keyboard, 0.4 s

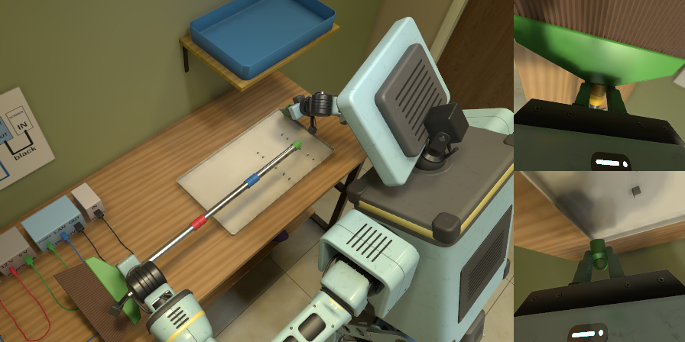R 195 1219 1169, -43 71 56, -79 0 -61, 26. L -257 1121 455, -35 84 41, -60 -54 59, 26. Base. Camera 1285, 5 81 58, 100 -6 0

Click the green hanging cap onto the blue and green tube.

R> d1 r3 s2 k1 j1 x26 L> x26
